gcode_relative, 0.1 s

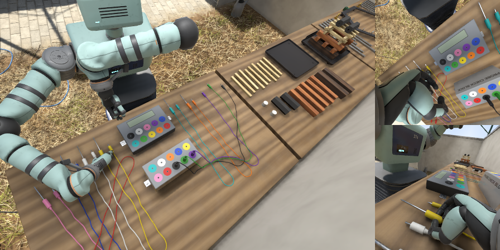R 471 -226 823, -56 -7 -83, -13 99 0, 2, tips 14 28 89, 15 48 91, 5 37 59. L 464 -98 1038, 89 23 -40, 30 36 88, 10, tips 14 -23 91, 15 -56 92, 5 -36 62. Base. Camera 794 -104 1584, -35 32 -88, 46 88 14

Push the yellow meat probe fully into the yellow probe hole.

T1 G91 G1 X7.3 Y6.8 Z11.1 A0.7 B-1.9 C0.5 S0.0
T1 M100 (middle) 0.0 0.1 -1.4
T2 G91 G1 X0.0 Y0.0 Z0.0 A0.0 B0.0 C0.0 S10.2
